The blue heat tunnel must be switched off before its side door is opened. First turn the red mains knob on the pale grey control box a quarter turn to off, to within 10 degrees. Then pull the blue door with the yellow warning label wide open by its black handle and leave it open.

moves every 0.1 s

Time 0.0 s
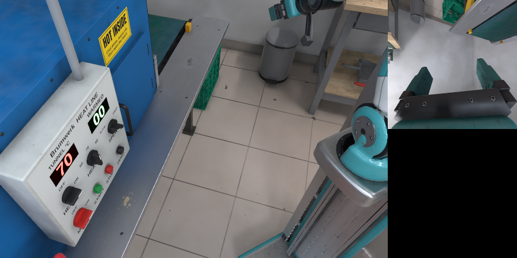C550 R569624473482562576406513468094e590537381

hold
R496501497499499499500
R489504493499496497500
R477508486498492494500
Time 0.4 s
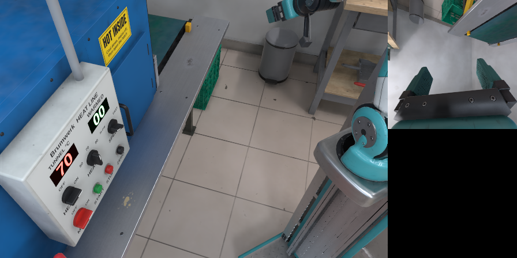C550 R566625471481563575408515464094e589537381

R464512478497488490500
R454515470496484488500
R449517465497482487500
R449517462498482487500
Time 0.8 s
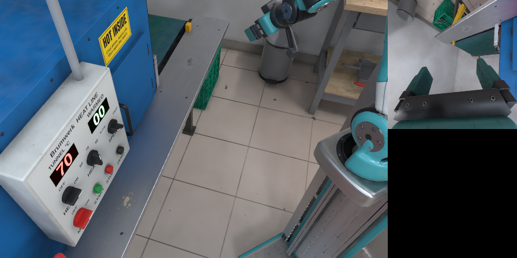C550 R547632458477570567422528444094e583537379

R448518458499481488495
R451516457501481489500
R452515457503482490492
R454515456503483491500
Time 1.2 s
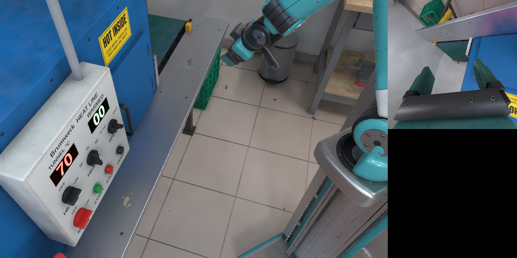C550 R526638440471573562445541427085e572539376

R454515453504482492494
R457514452504482492500
R458515450504482492492
R460514450504483493500
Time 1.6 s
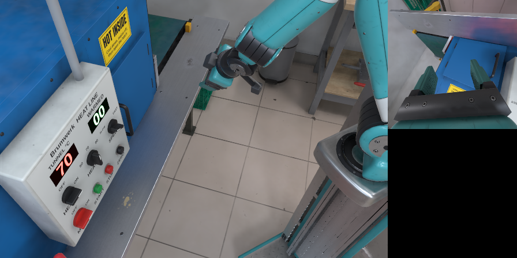C550 R508645419464573558471550419071e560542370

R460514448505483493493
R462514447505483494500
R464514446504482494491
R466514445504482494500
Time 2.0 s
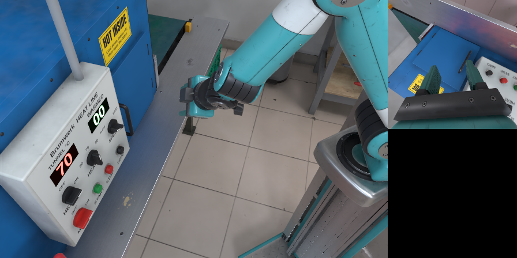C550 R492650397457573553497558418055e549546359

R466514443505482494492
R468515443506482494500
R470515442505481494492
R471514443506481496500
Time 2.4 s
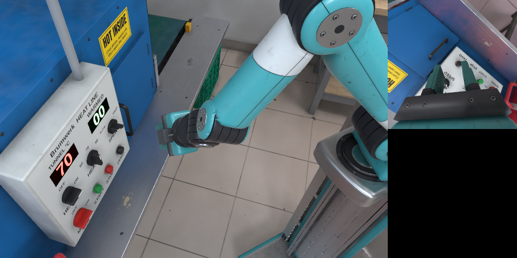C550 R479657373450573547523563426039e541553346

R471515442507481498496
R472516441509481500500
R473515442512481502500
R471516440515480506500
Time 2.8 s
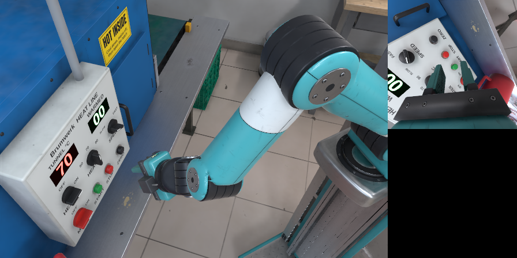C550 R467663348437566542541574446035e534562331

R471517443516479509500
R471518448517479513500
R470519455519479516500
R475518466517482516500
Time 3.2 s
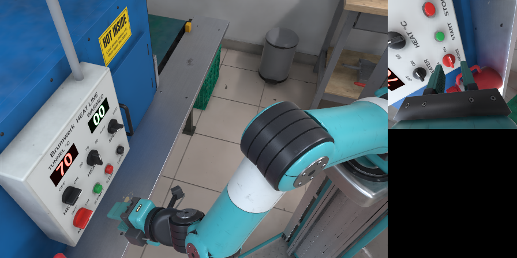C550 R455671327416542534537591480035e529582313

R484512483512487512500
R491506494507493508500
R496502499503497504500
hold
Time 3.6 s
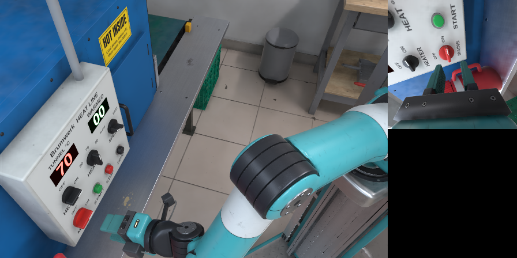C550 R451673324409531529529595491035e526594308

hold
hold
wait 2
R499500501
hold
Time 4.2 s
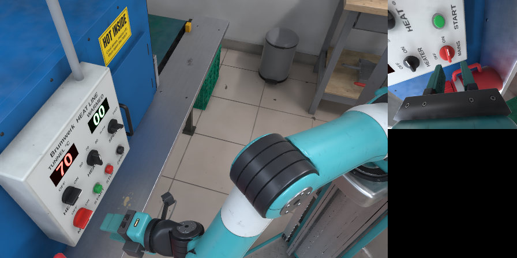C550 R451673324409531529529595491035e526593309

hold
hold
R494502503501500504500
R487504506502500508500
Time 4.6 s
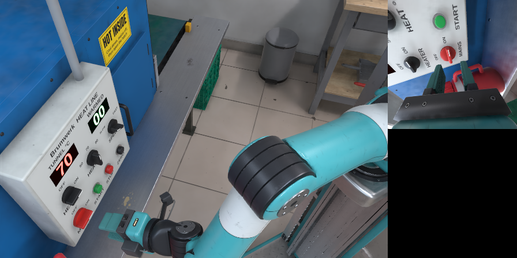C550 R449674325408527529526596492035e525595309

R477507509503500513500
R472505510504500516500
R473504510505500515500
R478500508505500512500
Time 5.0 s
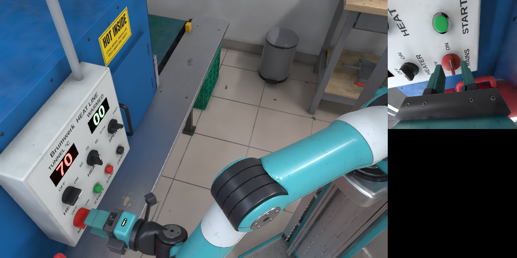C550 R439676329405506531506600498035e520611311

R484500506504500508500
R490499504502500504500
hold
R499499500500500501500
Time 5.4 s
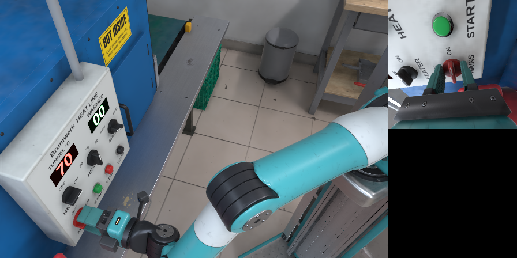C550 R435675330405500531500600500035e518618313

R500500499
R500500500500500500465
R500500500
hold
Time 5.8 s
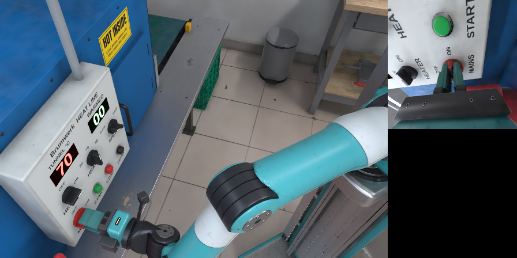C550 R435676330405500531500600500009e519618313

hold
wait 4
R500500500510500497500
R500500500522500493500
R500500500536500488500
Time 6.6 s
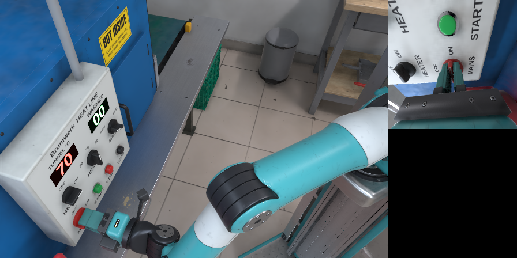C550 R435675330405500531505599515009e519618313

R500500500546500485500
R500501500552500483500
R500501500553500482500
R500501500551500483500
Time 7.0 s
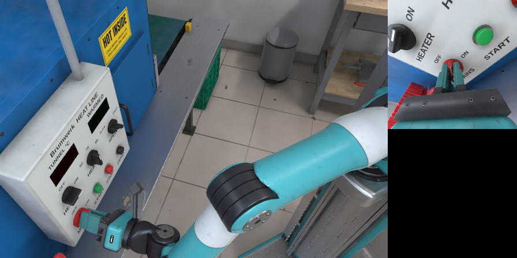C550 R435675330405499531524561575009e519618313

R500502500548500484500
R500502501541500486500
R500502501529500490500
R500502501516500494500
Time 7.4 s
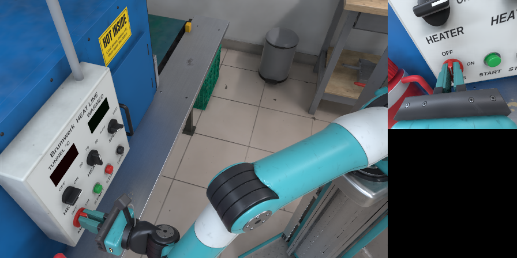C550 R435675330405499530530504595009e519618313

R501502501506500497500
hold
hold
R501502502501500499525
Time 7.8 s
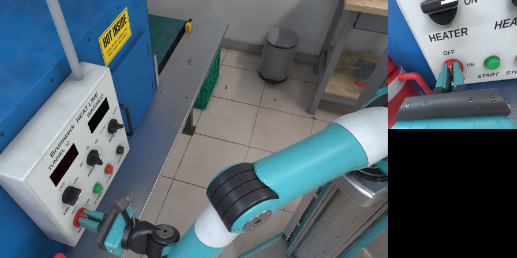C550 R435675330405499530530500595009e519618313

hold
hold
hold
R501500499
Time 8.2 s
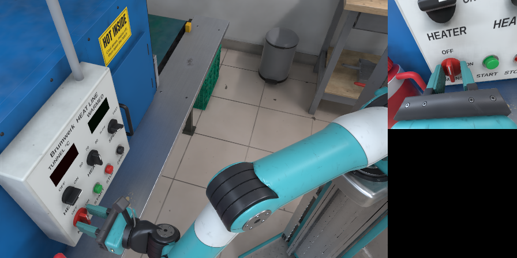C550 R435675330405500530530499595034e518618313

R508500499
R517500500500501498500
R530501510501505489500
R539501523501508479503
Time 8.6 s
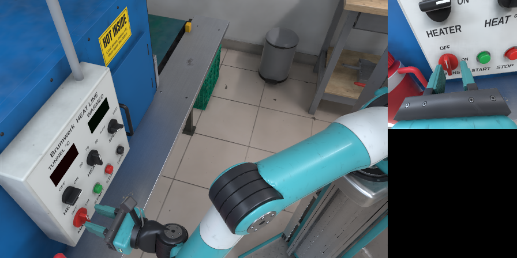C550 R442676331406506533533496594034e520613311

R542500537500508476500
R539500548499506477500
R533501554497504479500
R529499557496502481500
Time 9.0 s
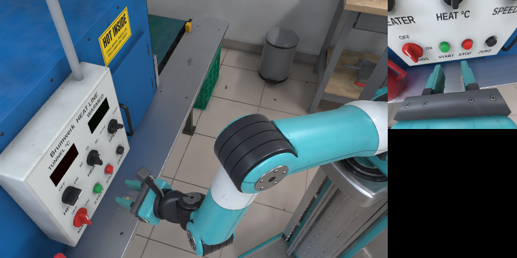C550 R458676349415535540537486592037e520591320

R524499558495500484500
R521499558495499486503
R518500558494498488500
R515500559494496489500
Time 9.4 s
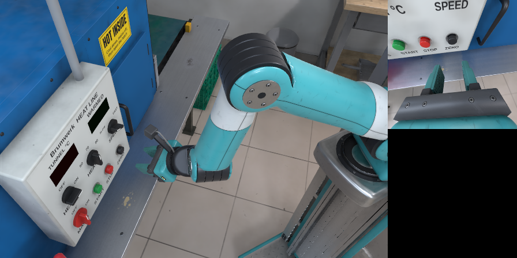C550 R467676374424555536533485593040e521575347

R511500559493495491500
R507499559492493493500
R501500554491492495500
R496501546491491498500
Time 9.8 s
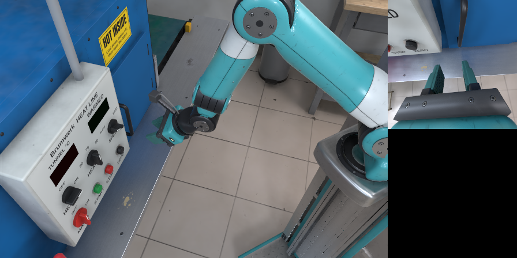C550 R470676397428566523524492597040e529569378

R492502532493491501500
R490502518495492503500
R492502507
hold
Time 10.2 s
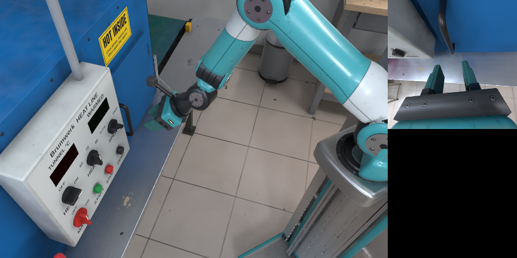C550 R467677407425566511514499599040e533573392

hold
hold
hold
R500500500
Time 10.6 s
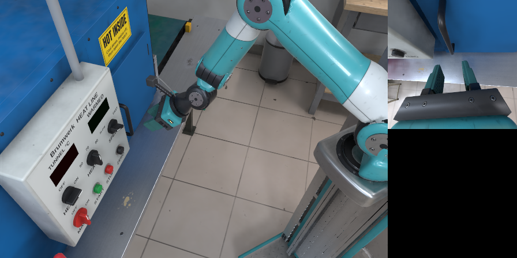C550 R467677407425566511514499599040e533573392

R500500499
R500501499
hold
hold
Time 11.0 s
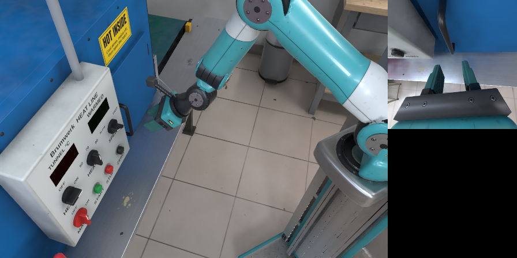C550 R467677407425566511514499599040e533573392

hold
R495500500499500499500
R489501501499499498494
R481503502499499496500
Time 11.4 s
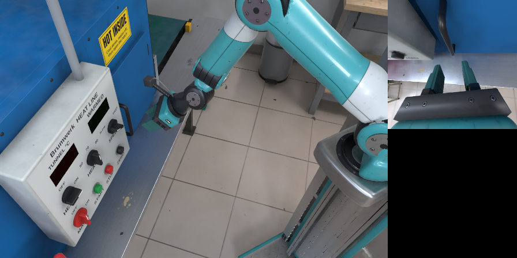C550 R464677407426567510513500599034e532574391

R476503503500500495500
R474502503500501496500
R475501503
R479501504
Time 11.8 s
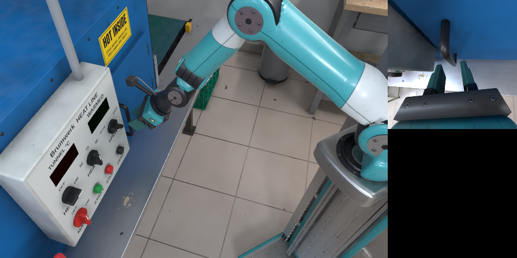C550 R454678408430570510514500599034e528578389

R484501503
R488500501
R493499500500500500500
R497499500
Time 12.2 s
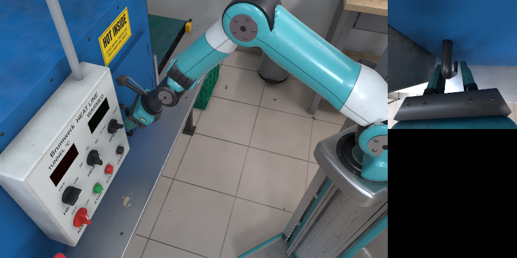C550 R448679409430571510514500599034e526580388

hold
R500500500
R500500500500500500466
hold
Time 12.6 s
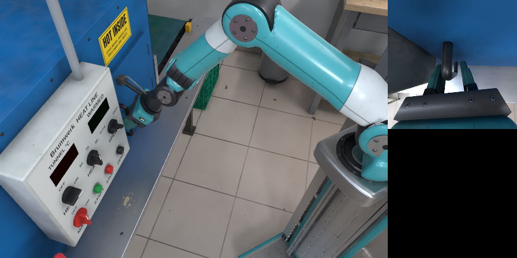C550 R448678409430571510514500599026e526580388

hold
R500500500
hold
hold
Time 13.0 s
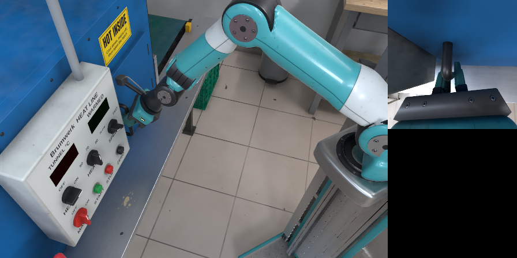C550 R448678409430571510514500599012e526580388

R504500500500499500500
R509500499500498500500
R516500498500497500500
R524500498500496500500
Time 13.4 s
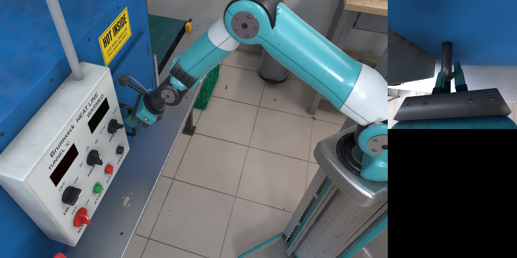C550 R451678408429571507510500599012e528579389

R533500499500494500500
R539500501500492500500
R545500505500491499500
R548500508500491499500
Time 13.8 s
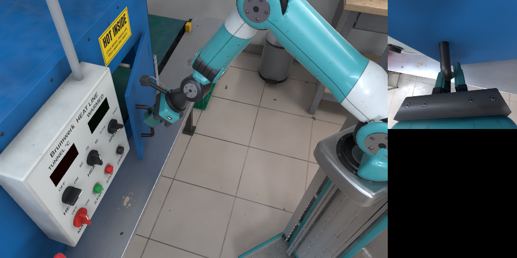C550 R467678409429570500499500600012e535575397

R548500513500490499500
R546500516500490500500
R546500520500490500500
R544500523500491500500
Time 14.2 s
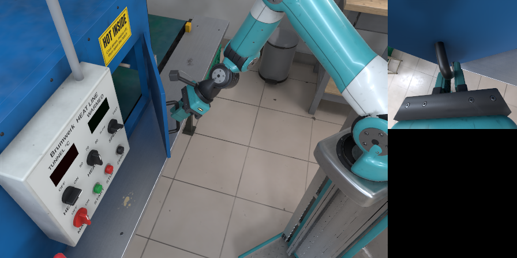C550 R487678414430570489484500599012e547573409

R541500527500490500500
R539500530500490499500
R536500534500491499500
R533500536500491500500
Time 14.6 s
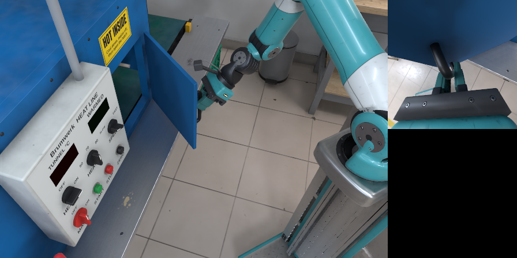C550 R504678426433571478469500595012e561575420

R531500540500491500500
R528500542500491499500
R524501545500491499500
R520500546500491499500
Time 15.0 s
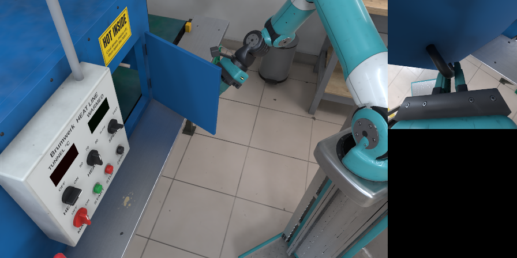C550 R516678443437570468454500589012e573581429

R516501546500491499500
R512500546500492499500
R508500542500493499500
R503500534500494499500
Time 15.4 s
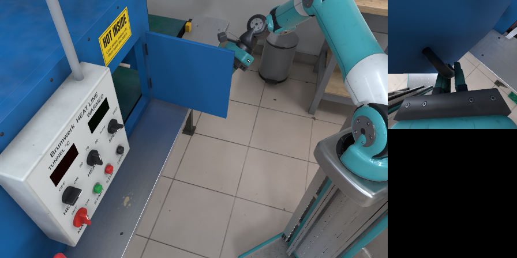C550 R522678461441570460443500582012e578595436

R501500524500496499500
R499501514
R499501507500500499500
hold
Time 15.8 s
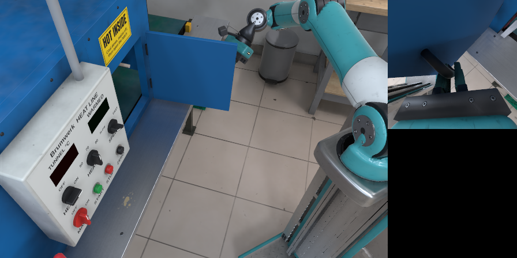C550 R523678468443570457439500579012e580606439

hold
hold
R498501500500501499522
hold
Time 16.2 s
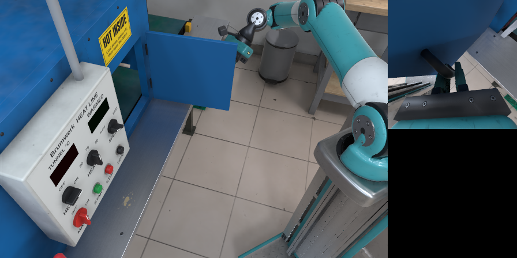C550 R523679468443570457439500580024e580607439

hold
hold
R502497502
R507493505501500499500
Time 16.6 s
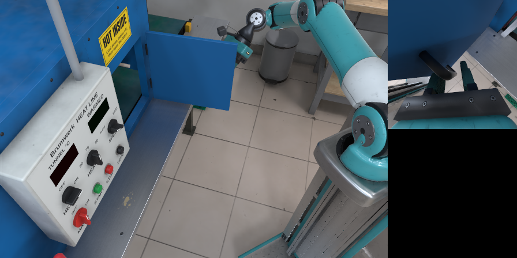C550 R523678468444571457440500580034e579607439

R513488510503500496500
R518483514506500491500
R522479516509500488521
R524476517511500486500
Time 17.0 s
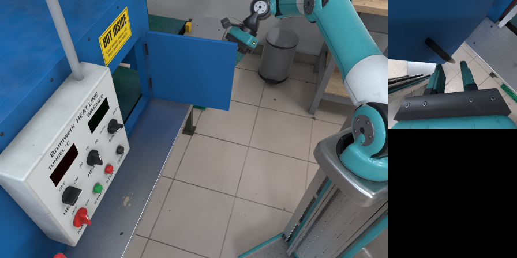C550 R530672473452580464440500580034e581597437

R523476516511500486540
R520475516510499486540
R517478513508500488540
R512485509506500492540
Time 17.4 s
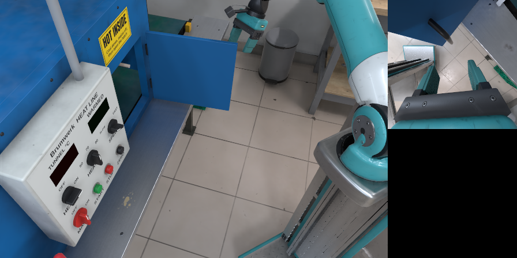C550 R539662480468591475440500580072e581583432

R507491505504500495522
hold
hold
hold
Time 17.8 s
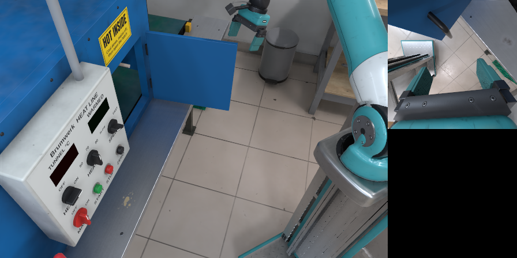C550 R540660481472593478440500580094e580580430

hold
hold
hold
hold
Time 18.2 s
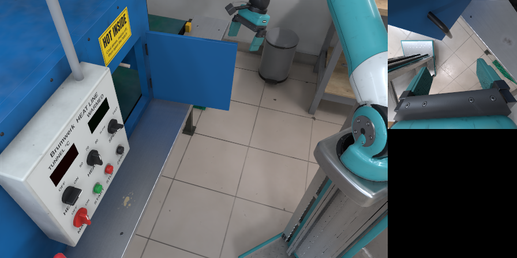C550 R540660481472593478440500580094e580580430

hold
hold
hold
hold
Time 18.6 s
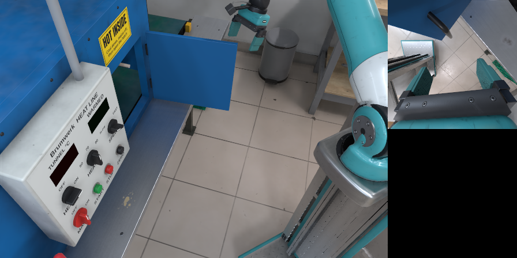C550 R540660481472593478440500580094e580580430

hold
hold
hold
hold
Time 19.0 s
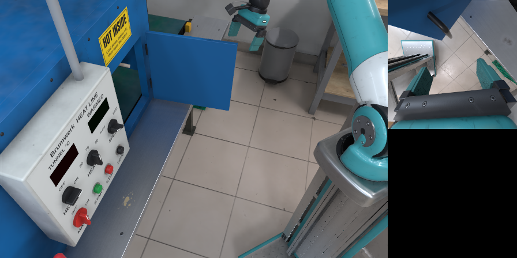C550 R540660481472593478440500580094e580580430

hold
hold
hold
hold
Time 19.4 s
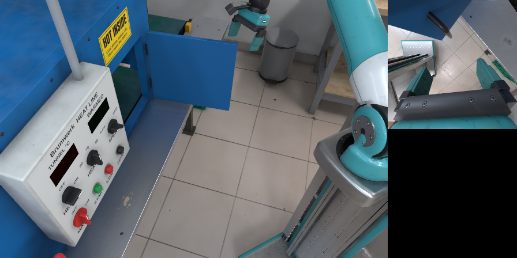C550 R540660481472593478440500580094e580580430

done
